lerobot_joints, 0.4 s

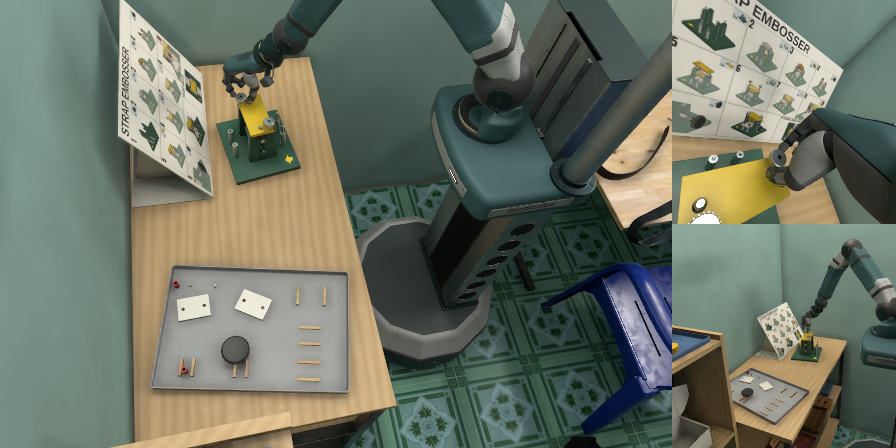R joints 31 37 115 -10 8, 546 -265 155, 7 6 -100, 79 -61 1, 16, tips 15 26 124, 15 69 126, 7 44 74. Torso joints 719. Base. Camera 580 617 1083, -17 -46 -87, -97 21 8
{"j1.pos": 30.6, "j2.pos": 36.5, "j3.pos": 115.1, "j4.pos": -9.7, "j5.pos": 8.4, "grip.pos": 16, "thumb_x.pos": 15.1, "thumb_y.pos": 25.5, "thumb_z.pos": 123.9, "index_x.pos": 15.0, "index_y.pos": 68.8, "index_z.pos": 125.5, "middle_x.pos": 6.7, "middle_y.pos": 43.5, "middle_z.pos": 73.8, "t1.pos": 719.3, "forward.pos": 0.0, "left.pos": 0.0, "turn_left.pos": 0.0}

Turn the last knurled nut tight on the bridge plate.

{"j1.pos": 29.5, "j2.pos": 36.3, "j3.pos": 114.8, "j4.pos": -9.8, "j5.pos": -6.7, "grip.pos": 16, "thumb_x.pos": 15.3, "thumb_y.pos": 25.3, "thumb_z.pos": 123.9, "index_x.pos": 15.0, "index_y.pos": 67.9, "index_z.pos": 125.5, "middle_x.pos": 6.6, "middle_y.pos": 43.7, "middle_z.pos": 73.9, "t1.pos": 719.3, "forward.pos": 0.0, "left.pos": 0.0, "turn_left.pos": 0.0}
